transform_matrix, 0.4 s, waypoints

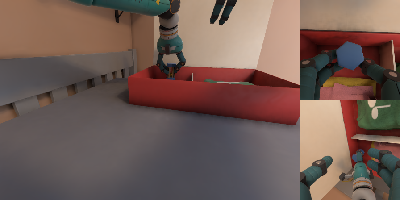R 637 -118 1057, 60 5 -80, -78 23 -58, 61, tips 0 -40 145, 12 39 146, -12 38 146. L 753 2 876, 53 -10 -84, -18 -98 1, 18, tips 0 17 145, 12 -20 147, -12 -16 145. Base. Head 8 22. Camera 190 13 965, 92 13 -37, 14 -99 0
right matrix: -0.156 -0.784 0.601 0.637 -0.972 0.230 0.046 -0.118 -0.174 -0.577 -0.798 1.057; gripper: 0.061; thumb: 0.000 -0.040 0.145; index: 0.012 0.039 0.146; middle: -0.012 0.038 0.146
left matrix: 0.832 -0.181 0.525 0.753 -0.148 -0.983 -0.104 0.002 0.535 0.009 -0.845 0.876; gripper: 0.018; thumb: 0.000 0.017 0.145; index: 0.012 -0.020 0.147; middle: -0.012 -0.016 0.145
base: 0.000 0.000 0.000
head: 0.138 0.384

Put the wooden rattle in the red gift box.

right gripper: 0.062; thumb: 0.000 -0.040 0.146; middle: -0.012 0.039 0.146
left matrix: 0.829 -0.181 0.529 0.752 -0.133 -0.983 -0.129 0.002 0.543 0.037 -0.839 0.867; gripper: 0.003; thumb: 0.000 0.011 0.143; index: 0.012 -0.012 0.144; middle: -0.012 -0.015 0.145
